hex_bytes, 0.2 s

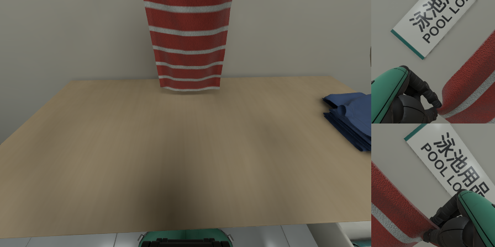R 125 -107 513, 10 74 67, -21 -64 74, 0, tips 14 40 126, 19 53 126, 4 52 127, -12 47 122, -27 49 109. L -126 -100 514, 0 74 67, -28 64 -71, 0, tips 8 -44 122, 19 -51 124, 7 -45 63, -10 -43 56, -22 -42 51. Base. Head 0 35. Camera 1196, 0 75 66, 100 0 0

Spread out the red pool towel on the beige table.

7EE89688E7E37F8803FFF8008008008008008008008008008008008008008008007D377C89A8287F6805FFF800800800800800800800800800800800800800800800800800800800800
